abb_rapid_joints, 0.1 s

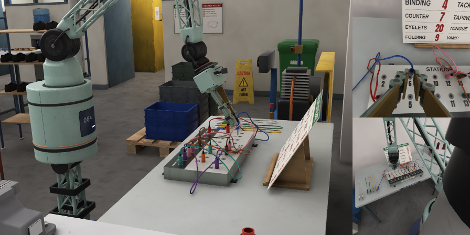R joints -11 46 128 23 -25 -4, 789 93 134, 51 -6 -86, -13 -99 -1, 14. Torso joints 235. Base. Camera 1190 -1621 633, -35 90 -26, 94 35 -4
MoveAbsJ [-11.1,45.7,127.5,22.7,-24.9,-4.4], vmax, fine, tool0;
g_MoveTo 13.6;
Set_torso [235.2];
Set_base [0.0,0.0,0.0];

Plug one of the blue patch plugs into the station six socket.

MoveAbsJ [-11.3,46.1,127.3,23.3,-24.8,-4.7], vmax, fine, tool0;
g_MoveTo 0.0;
Set_base [0.1,-0.1,0.0];
